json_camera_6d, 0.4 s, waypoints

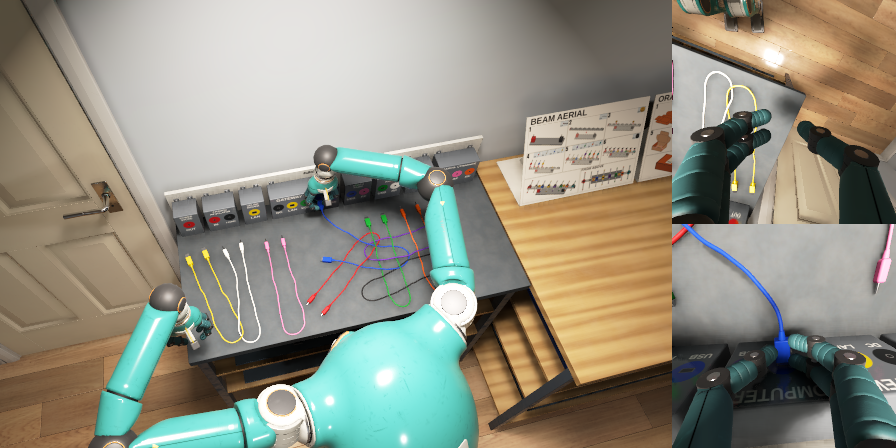R -50 -65 1580, -10 48 87, -96 17 -21, 10, tips 0 -15 145, 12 12 146, -12 12 146. L -359 282 1271, -2 52 86, -85 44 -28, 27, tips 0 23 146, 12 -21 147, -12 -21 147. Base. Camera 1384, 2 -53 -85
{"right": {"position": [-0.050, -0.065, 1.580], "rotation": [0.253, 0.857, -0.449, -0.962, 0.173, -0.211], "gripper": 0.010, "thumb": [0.000, -0.015, 0.145], "index": [0.012, 0.012, 0.146], "middle": [-0.012, 0.012, 0.146]}, "left": {"position": [-0.359, 0.282, 1.271], "rotation": [0.526, 0.733, -0.432, -0.850, 0.444, -0.283], "gripper": 0.027, "thumb": [0.000, 0.023, 0.146], "index": [0.012, -0.021, 0.147], "middle": [-0.012, -0.021, 0.147]}, "base": [0.000, 0.000, 0.000]}

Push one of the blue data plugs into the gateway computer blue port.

{"right": {"position": [-0.050, -0.066, 1.580], "rotation": [0.249, 0.862, -0.441, -0.963, 0.170, -0.211], "gripper": 0.000, "thumb": [0.000, -0.014, 0.145], "index": [0.012, 0.011, 0.146], "middle": [-0.012, 0.011, 0.146]}, "left": {"position": [-0.360, 0.281, 1.272], "rotation": [0.526, 0.732, -0.433, -0.850, 0.444, -0.284], "gripper": 0.027, "thumb": [0.000, 0.023, 0.146], "index": [0.012, -0.021, 0.147], "middle": [-0.012, -0.021, 0.147]}, "base": [0.000, 0.000, 0.000]}
